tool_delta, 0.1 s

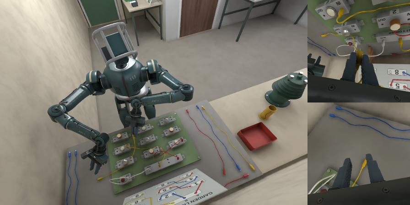R -423 847 156, -38 71 -60, -85 0 53, 30. L -189 796 343, -16 75 -64, 97 0 -25, 12. Base. Camera 1005, -7 80 59, 100 9 0

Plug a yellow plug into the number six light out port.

R491497548475503523500 L500500500500500500488 B500500500
